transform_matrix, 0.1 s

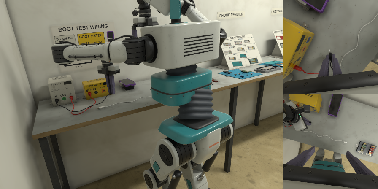R 305 9 299, 0 0 -100, 0 -100 0, 128. L 429 208 58, 0 -1 -100, -86 -51 0, 11. Base. Camera -615 603 424, 81 -47 -34, -52 -85 -8
right matrix: 1.000 0.000 0.000 0.305 0.000 -1.000 0.000 0.009 0.000 0.000 -1.000 0.299; gripper: 0.128
left matrix: 0.513 -0.859 0.001 0.429 -0.858 -0.513 -0.006 0.208 0.006 0.002 -1.000 0.058; gripper: 0.011
base: 0.000 0.000 0.000

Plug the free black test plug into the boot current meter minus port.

left matrix: 0.717 -0.697 0.004 0.450 -0.697 -0.717 -0.005 0.228 0.006 0.001 -1.000 0.060; gripper: 0.000
base: 0.000 0.000 -0.001
